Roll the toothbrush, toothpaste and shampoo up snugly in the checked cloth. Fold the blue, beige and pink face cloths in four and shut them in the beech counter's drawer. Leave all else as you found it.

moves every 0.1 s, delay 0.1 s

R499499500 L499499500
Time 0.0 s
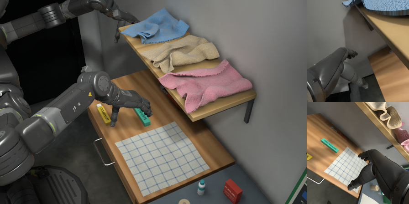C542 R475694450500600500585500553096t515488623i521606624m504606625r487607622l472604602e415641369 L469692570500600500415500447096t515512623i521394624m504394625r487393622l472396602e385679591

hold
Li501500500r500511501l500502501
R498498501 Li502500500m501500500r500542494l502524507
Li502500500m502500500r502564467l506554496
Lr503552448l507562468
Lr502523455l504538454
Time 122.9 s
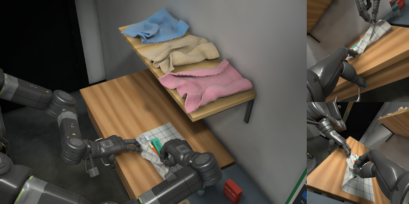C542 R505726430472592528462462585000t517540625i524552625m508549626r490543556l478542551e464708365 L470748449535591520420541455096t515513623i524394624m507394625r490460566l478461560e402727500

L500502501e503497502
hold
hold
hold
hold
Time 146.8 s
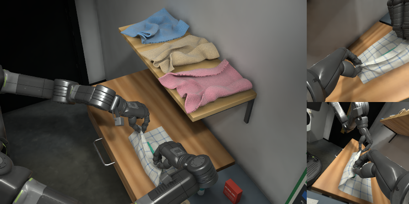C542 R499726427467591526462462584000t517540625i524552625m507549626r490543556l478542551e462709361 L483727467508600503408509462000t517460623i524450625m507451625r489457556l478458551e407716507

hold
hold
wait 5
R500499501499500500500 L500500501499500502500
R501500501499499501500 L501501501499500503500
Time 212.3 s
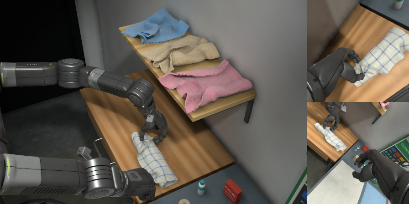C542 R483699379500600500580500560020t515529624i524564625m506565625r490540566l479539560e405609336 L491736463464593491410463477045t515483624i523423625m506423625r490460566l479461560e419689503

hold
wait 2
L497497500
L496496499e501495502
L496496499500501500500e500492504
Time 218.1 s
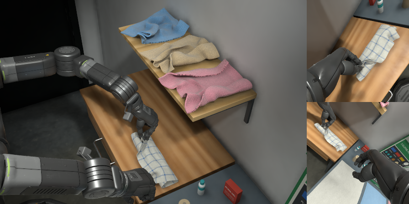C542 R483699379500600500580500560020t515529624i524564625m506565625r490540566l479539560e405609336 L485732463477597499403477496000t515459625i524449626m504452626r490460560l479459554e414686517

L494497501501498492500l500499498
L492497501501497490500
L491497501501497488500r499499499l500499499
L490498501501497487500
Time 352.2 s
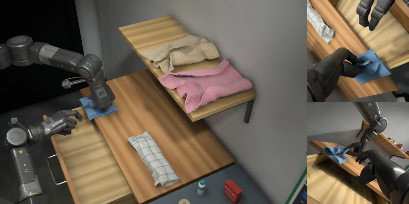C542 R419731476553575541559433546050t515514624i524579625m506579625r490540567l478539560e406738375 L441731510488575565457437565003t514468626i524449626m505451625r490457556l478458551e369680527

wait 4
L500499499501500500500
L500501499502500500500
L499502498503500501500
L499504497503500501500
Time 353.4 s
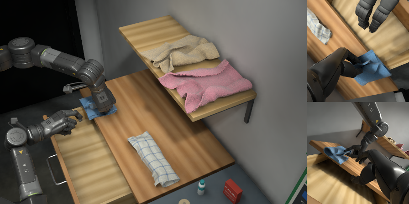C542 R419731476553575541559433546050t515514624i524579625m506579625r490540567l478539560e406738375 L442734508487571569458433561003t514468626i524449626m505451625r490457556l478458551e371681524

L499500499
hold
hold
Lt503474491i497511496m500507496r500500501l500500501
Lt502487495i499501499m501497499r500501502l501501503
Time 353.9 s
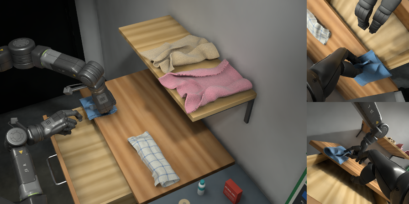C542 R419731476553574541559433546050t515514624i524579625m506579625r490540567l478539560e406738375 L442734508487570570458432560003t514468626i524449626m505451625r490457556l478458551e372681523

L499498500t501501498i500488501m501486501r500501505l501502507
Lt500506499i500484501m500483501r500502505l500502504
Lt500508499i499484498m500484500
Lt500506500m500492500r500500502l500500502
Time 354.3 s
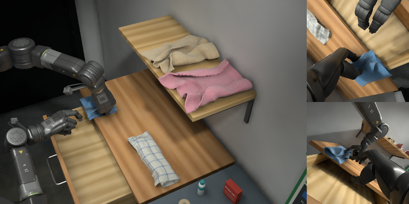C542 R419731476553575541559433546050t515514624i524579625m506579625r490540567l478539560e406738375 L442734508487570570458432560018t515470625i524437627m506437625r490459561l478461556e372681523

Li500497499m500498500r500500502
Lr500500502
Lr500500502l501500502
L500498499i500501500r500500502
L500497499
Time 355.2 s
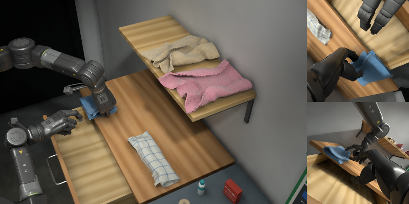C542 R419731476553574541559433546050t515514624i524579625m506579625r490540567l478539560e406738375 L442733507487570570458432560027t515474624i524432625m506432625r490459566l479461559e372681523

L503498492
L503497490
L504497490
L504496489
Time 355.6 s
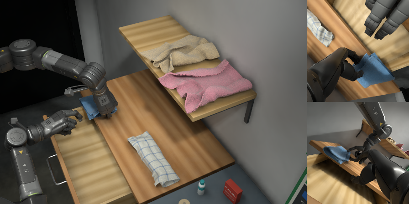C542 R419731476553575541559433546050t515514624i524579625m506579625r490540567l478539560e406738375 L444733504487570570458432560027t515474624i524432625m506432625r490460566l479461559e374680520

L505496488
L505495487
L504494489
L504492490499500499500
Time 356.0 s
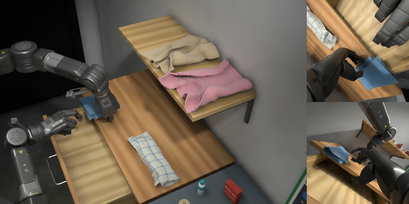C542 R419731476553575541559433546050t515514624i524579625m506579625r490540567l478539560e406738375 L446731499487570570459432560027t515474624i524432625m506432625r490460566l479461559e376680516

L503489492497500499500
L502487493495500498500
L502484495493500497500
L501485497492500496500
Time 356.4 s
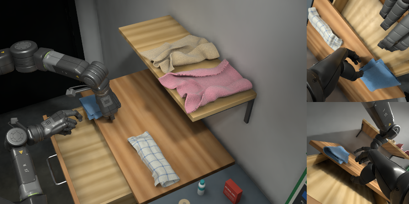C542 R419731476553574541559433546050t515514624i524579625m506579625r490540567l478539560e406738375 L448727495488574566457436564027t515474624i524432625m506432625r490460566l479461559e377678514

L500487498493500497500
L499492499496500498500
hold
hold
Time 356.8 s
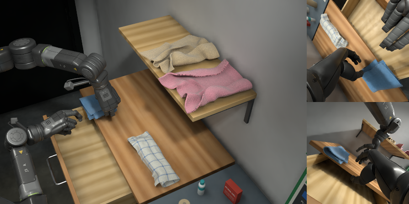C542 R419731476553574541559433546050t515514624i524579625m506579625r490540567l478539560e406738375 L449723494491580560455443569027t515474624i524432625m506432625r490460566l479461559e376677517

L499499500
hold
Le500494500
Le500484500
Le499477500
Le499474498
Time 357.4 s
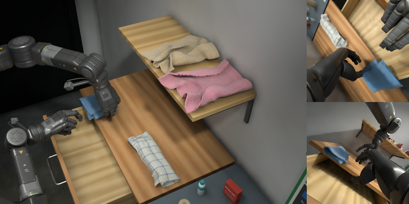C542 R419731476553575541559433546050t515514624i524579625m506579625r490540567l478539560e406738375 L449723494491579560455443569027t515474624i524432625m506432625r490460566l479461559e376674517

L499499500e500475496
Le500475494
Le500475492
R499498500 Le500477491
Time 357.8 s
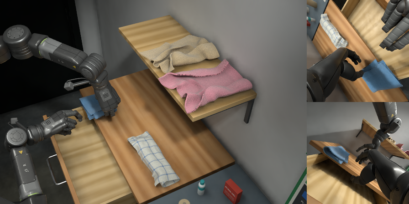C542 R419731476553575541559433546050t515514624i524579625m506579625r490540567l478539560e406738375 L449723494491579560455443569027t515474624i524432625m506432625r490460566l479461559e375663516

Le500478489
Le500478487
Le500481487
Rt500496500i500504500m500504500 L499499500499500500500t500504500i500495500m500495500e499486490
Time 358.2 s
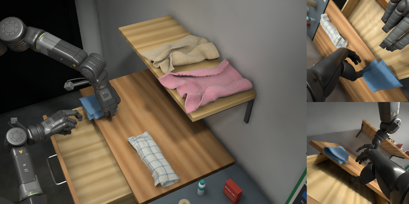C542 R419731476553574541559433546050t515514624i524579625m506579625r490540567l478539560e406738375 L449723494491579560455443569027t515474624i524432625m506432625r490460566l479461559e375652511

Rt500495500i500505500m500505500 L499496502497500500500t500506500i500493500m500493500
L497495503495499500500t500506500
L496492506491498500500e496507517
L496489508488497500500e492509522
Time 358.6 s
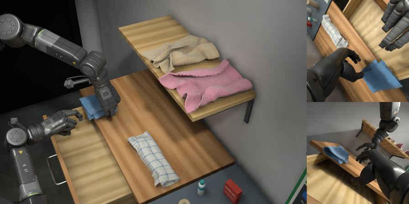C542 R419731476553575541559433546059t515510624i524584625m506584625r490540567l478539560e406738375 L448722495491582557455446571038t515479624i524426625m506426625r490460566l479461559e374649510

R499499502 L495486510485497500500
R498498502 L494482511483497500500
R497500502 L493485511482496499500
R498499502 L494485511483496498500
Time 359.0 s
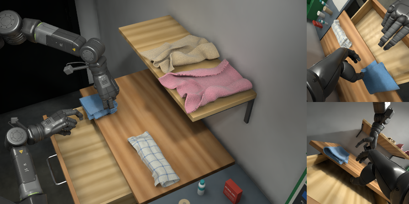C542 R419731476553574541559433546060t515510624i524584625m506584625r490540567l478539560e406738376 L447717498489592538451462579040t515481624i524426625m506425625r490460566l479461559e369651520

R499499502 L494485511484497497500
R499499502 L494485510485497495500
R498499503 L494485509486496493500
R498499504 L493485510486496492500
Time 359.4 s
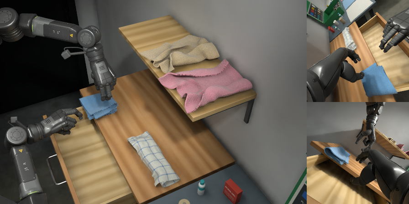C542 R418731477553575541559433546060t515510624i524584625m506584625r490540567l478539560e406739377 L445711502492599514446484583040t515481624i524426625m506425625r490460566l479461559e362654531

R498499504 L493486510486496491500
R498499504 L493487511486496490500
R498499504 L492486511486496489500
R498499504 L492486511486496489500
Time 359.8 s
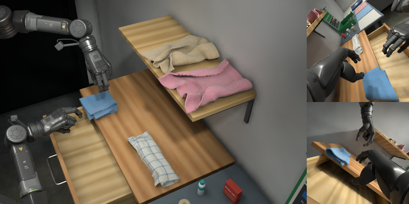C542 R418731479553575541559433546060t515510624i524584625m506584625r490540567l478539560e405739379 L443706505505600494441508580040t515481624i524425625m506425625r490460566l479461559e352658541

R497499504500501499500 L492486510486497489500
R497500505 L493487509487497489500
R498501507500501500500 L494487509487496489500
R498501510500502500500 L495487507487496489500
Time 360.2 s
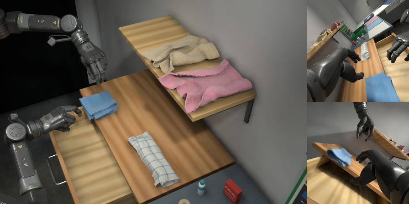C542 R417731482554574540559433545060t515510624i524584625m506584625r490540567l478539560e404740382 L440700509522594474440534573040t515481624i524425625m506425625r490460566l479461559e341665550

R497501513500503500500 L496487505488495490500
R496502515500504500500 L497486504489494491500
R497503516500504500500e495501522 L498484502489494491500
R497503516500504500500e495500521 L499485500490493490500
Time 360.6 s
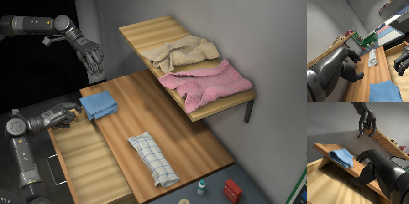C542 R416732487555574538561433543060t515510624i524584625m506584625r490540567l478539560e402741389 L439694512538583460442555560040t515481624i524425625m506425625r490460566l479461559e332672554

R499503516501504500500e493500521 L499484499491490490500
R499504517501504500500e492500520 L498483499492488489500
R499504516500503500500 L497483498493486489500
R501504515500503500500 L498483498493485490500
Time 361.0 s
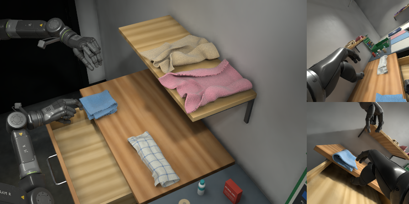C542 R416735495557574535563433539060t515510624i524584625m506584625r490540567l478539560e399741398 L440687512556571457444571543040t515481624i524425625m506425625r490460566l479461559e325677557

R503504513 L499482498495484491500
R504504511500501500500 L500482497496484492500
R506503509 L501480496498485495500
R508504508 L502480496499485497500
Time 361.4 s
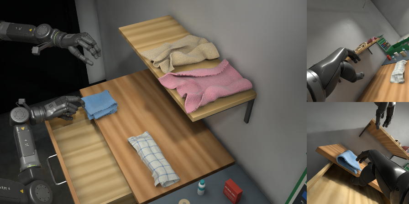C542 R417737501558574533564433537060t515510624i524584625m506584625r490540567l478539560e397740403 L440679512574558466447581524040t515481624i524425625m506425625r490460566l479461559e319677558

R510504508 L503479496499484498500e502461496
R511505509 L505481495499483499500e507460493
R511505508e500497502 L507481494500483500500e512460490
R510505507e503497504 L509480493501483500500
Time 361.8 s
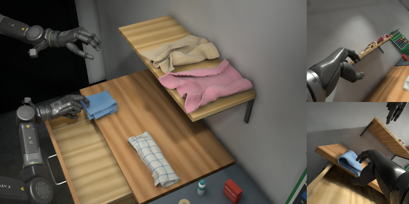C542 R421739505558574533564433537060t515510624i524584625m506584625r490540567l478539560e397739405 L442671512581555483445583510040t515481624i524425625m506425625r490460566l479461559e319661557

R509505505e504498504 L511481492501482501500
R508503504e503497503 L512481491500483501500
R506502502 L510483491500485501500
R503501501 L508487493501488502500
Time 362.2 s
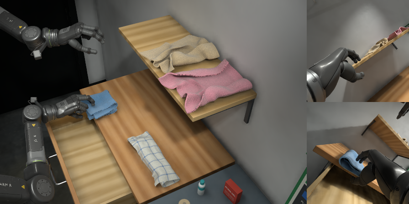C542 R425742508558575533565433537060t515510624i524584625m506584625r490540567l478539560e398738407 L446664510583556504444583496040t515481624i524425625m506425625r490460566l479461559e328646550

R502501500 L505490495501491501500
R501500500 L503493496501494500500
hold
hold
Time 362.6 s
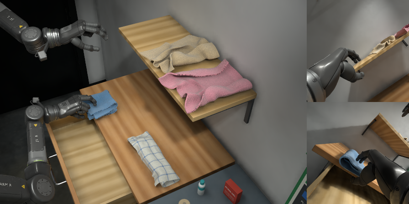C542 R426743509558575533564433537060t515510624i524584625m506584625r490540567l478539560e398737407 L449660508580557516444582489040t515481624i524425625m506425625r490460566l479461559e334639545

hold
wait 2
R500498498 L501499497
hold
R501499498 L500498497
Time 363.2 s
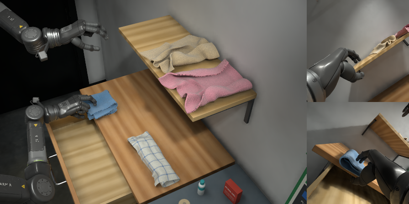C542 R426742509558574533564433537060t515510624i524584625m506584625r490540567l478539560e398737407 L449660508580557516444582489040t515481624i524425625m506425625r490460566l479461559e334639544

R500499498
hold
hold
R500500499
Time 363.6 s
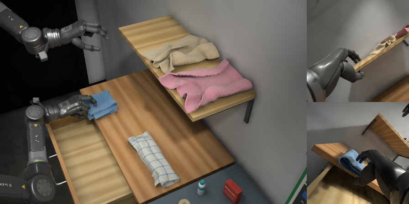C542 R427742509558574533564433537060t515510624i524584625m506584625r490540567l478539560e398738407 L449660508580557516444582489040t515481624i524425625m506425625r490460566l479461559e334639544

R500501499
R500503499
R500504499
R500504499501501500500
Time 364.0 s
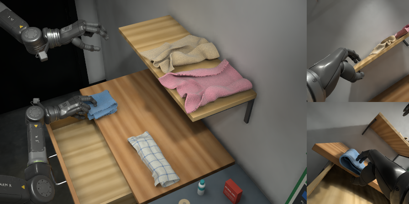C542 R427744509558575533564433537060t515510624i524584625m506584625r490540567l478539560e398738406 L449660508580557516444582489040t515481624i524425625m506425625r490460566l479461559e334639544

R500504499
R500505499
R500505499
R500504499
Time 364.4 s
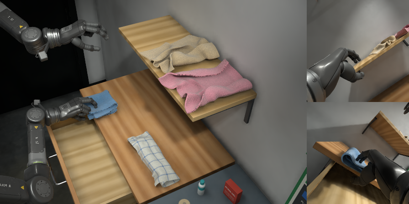C542 R427746509558574533565433536060t515510624i524584625m506584625r490540567l478539560e397738406 L449660508580557516444582489040t515481624i524425625m506425625r490460566l479461559e334639544

R500499499
hold
hold
hold
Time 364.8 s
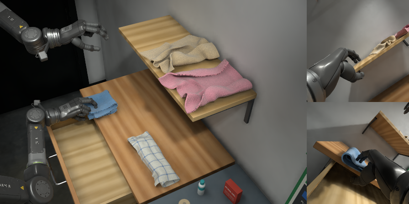C542 R427746509559574533565433536061t515510624i524585625m506585625r490540567l478539560e397739406 L449660508580557516444582489040t515481624i524425625m506425625r490460566l479461559e334639544

Rm500499500
Ri499499500
R500499499
hold
Ri500498500
Rm500498500
R499500498
R498500498
R497501497
R496501497
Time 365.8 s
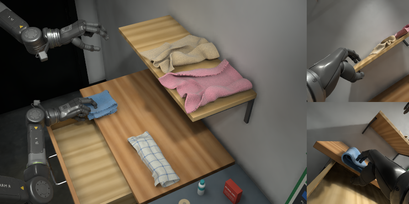C542 R426746508559574533565433536061t515509624i524584625m506585625r490540567l478539560e397739406 L449660508580557516444582489040t515481624i524425625m506425625r490460566l479461559e334639544

R495500497
R494500497
R494500496
R495501496
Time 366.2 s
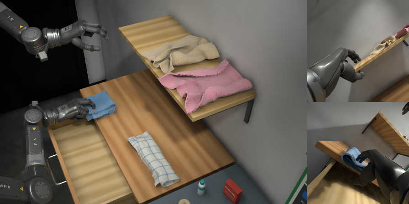C542 R425746508559574533565433536061t515509624i524585625m506585625r490540567l478539560e396740405 L449660508580557516444582489040t515481624i524425625m506425625r490460566l479461559e334639544

R496501497
R497500498
R497500498i500497501m500497499
hold
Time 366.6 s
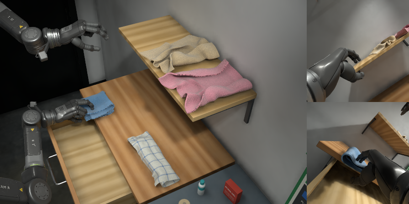C542 R423746507559574533565433536061t515509624i524585625m506585625r490540567l478539560e396740405 L449660508580557516444582489040t515481624i524425625m506425625r490460566l479461559e334639544

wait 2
R500499499t500504500i500498499m500495500
Rt500505500
R501498500t500505500i500497499
R502497500t500504500i500495500m500495500
